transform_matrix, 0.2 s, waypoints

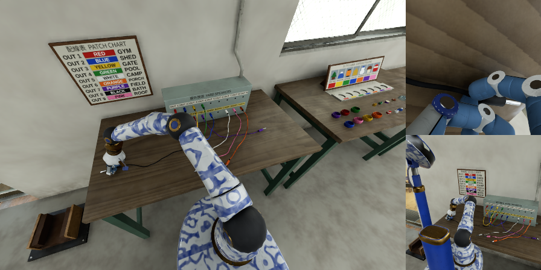R 512 452 4, 0 36 -93, -5 93 36, 14, tips 0 28 101, 8 0 129, -8 0 130. Base. Camera 15 129 704, 63 -19 -75, -29 -96 0
matrix: -0.999 -0.049 -0.003 0.512 -0.047 0.933 0.357 0.452 -0.014 0.357 -0.934 0.004; gripper: 0.014; thumb: 0.000 0.028 0.101; index: 0.008 0.000 0.129; middle: -0.008 0.000 0.130
base: 0.000 0.000 0.000

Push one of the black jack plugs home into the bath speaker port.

matrix: -1.000 -0.026 0.001 0.510 -0.023 0.928 0.372 0.450 -0.011 0.372 -0.928 0.035; gripper: 0.010; index: -0.005 -0.001 0.120; middle: 0.005 -0.001 0.120
